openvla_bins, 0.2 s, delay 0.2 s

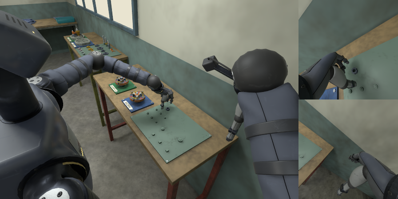R 249 72 432, 0 81 59, 83 -33 45, 96, tips 15 -12 123, 21 106 124, 4 106 125, -13 107 122, -28 104 102. L 107 30 1014, 0 80 60, -72 42 -56, 43, tips 14 -9 126, 17 -88 127, 5 -46 96, -10 -40 66, -21 -39 60. Base. Camera 672, 0 -80 -60

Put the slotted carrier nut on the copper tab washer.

128 128 128 128 128 128 255 128 128 128 128 128 128 128 128 128 128 128 128 128 128 128 128 128 128 128 128 128 255 128 128 128 129 128 128 128 125 128 128 128 128 128 128 128 128 128 128
